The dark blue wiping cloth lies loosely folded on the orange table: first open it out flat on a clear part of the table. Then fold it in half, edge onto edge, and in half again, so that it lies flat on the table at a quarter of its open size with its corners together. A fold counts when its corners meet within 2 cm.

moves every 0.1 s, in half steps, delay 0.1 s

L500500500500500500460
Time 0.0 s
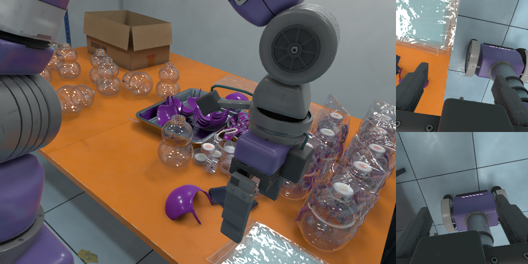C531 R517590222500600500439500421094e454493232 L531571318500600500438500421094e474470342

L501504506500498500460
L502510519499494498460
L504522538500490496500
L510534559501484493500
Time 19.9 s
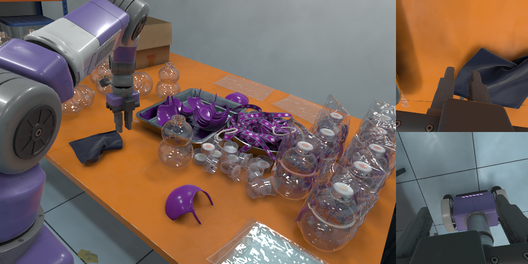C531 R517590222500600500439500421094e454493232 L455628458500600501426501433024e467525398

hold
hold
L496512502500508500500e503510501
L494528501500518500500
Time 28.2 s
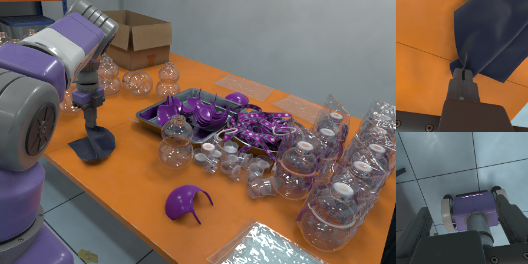C531 R517590222500600500439500421094e454493232 L426631463500600501453501412002e450536402

hold
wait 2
L509510505500504500500
L520520510500512500500
L532522512500518500500
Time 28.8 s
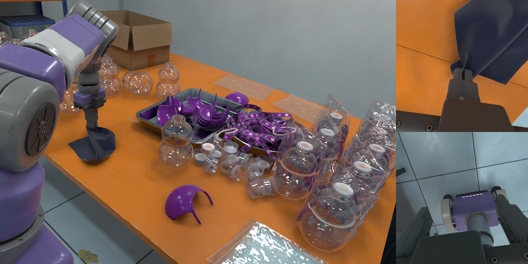C531 R517590222500600500439500421094e454493232 L428633464500600501449501414002e451538402

L536518512500520500500
L537514509500520500500
L531510505500518500500
L517506503500512500500
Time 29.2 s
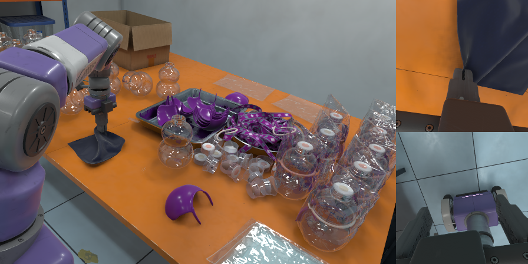C531 R517590222500600500439500421094e454493232 L435636466500600500437500422002e453542403

hold
hold
hold
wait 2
L512502503500504500500
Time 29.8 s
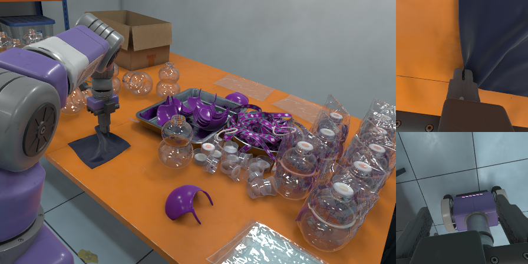C531 R517590222500600500439500421094e454493232 L436636467500600500436501424002e453542403

L527504505500508500500
L536508505500512500500
L536508507500512500500
L532508507500510500500
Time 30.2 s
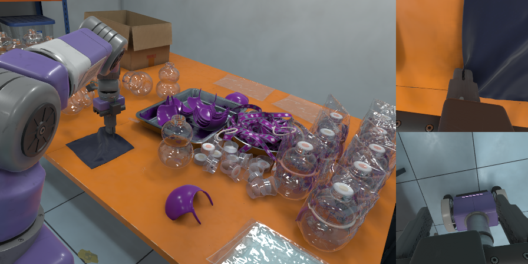C531 R517590222500600500439500421094e454493232 L443638468500600500430500428002e456544402

L527506505500510500522
L516504501
L507500501
hold
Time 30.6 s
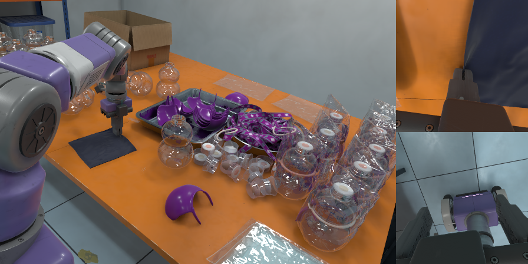C531 R517590222500600500439500421094e454493232 L447638468500600500427500432016e457546402

hold
hold
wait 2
L504484505
L511468504
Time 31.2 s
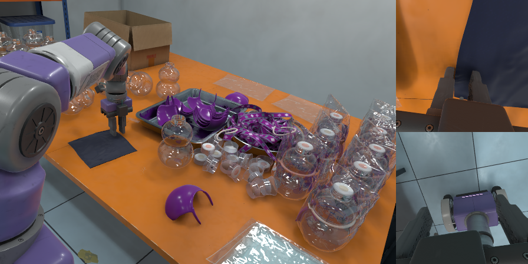C531 R517590222500600500439500421094e454493232 L447637469500600500427500432024e457545402

L524460491
L536464477
L536472477
L525482482
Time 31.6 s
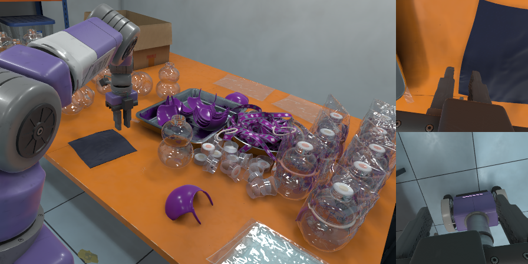C531 R517590222500600500439500421094e454493232 L454630465501600500427501432024e464534401

L511492490
hold
hold
L500500500
L499502498
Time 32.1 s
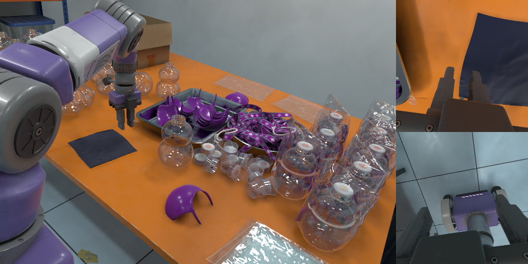C531 R517590222500600500439500421094e454493232 L455629464500600500427501432024e465532400

L499512498
L497526499
L496538497500498500500e504530503
L496542495
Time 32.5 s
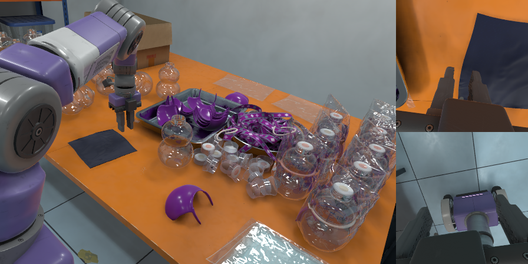C531 R517590222500600500439500421094e454493232 L455632464500600500427500431024e465536400

L497532499
L498522501
L499518498500498500500
L499516498500498500476
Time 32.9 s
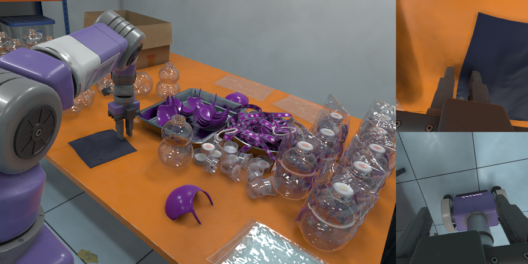C531 R517590222500600500439500421094e454493232 L454640463500600500428500430024e465540401

L496508497
L492502493
L489502490
L491502491
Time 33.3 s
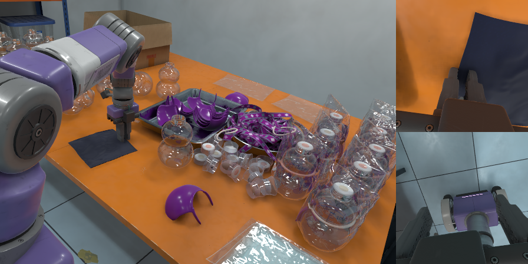C531 R517590222500600500439500421094e454493232 L453640462500600500428500430003e464540401

L495502494
hold
hold
hold
